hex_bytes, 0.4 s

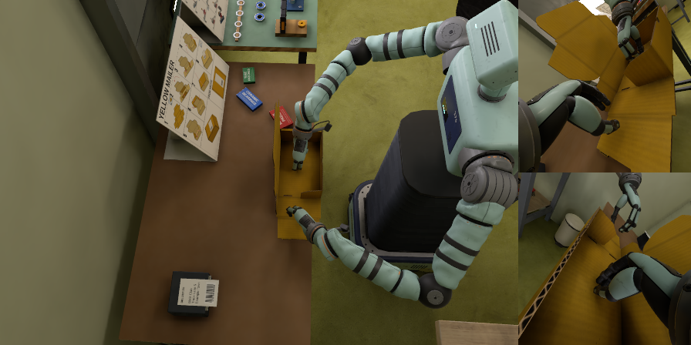R 83 1347 659, -3 100 -7, -31 -7 -95, 4, tips 13 31 104, 18 48 105, 4 47 105. L 68 1316 454, -22 94 26, 61 34 -72, 30, tips 13 -18 104, 18 -60 105, 4 -61 105. Base. Camera 2183, -4 90 43, 100 4 0

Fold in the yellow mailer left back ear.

800800800800800800CCC80080080080080080080080080062E6DC8A578F6F94D79F5800800800800800800800800800800800800
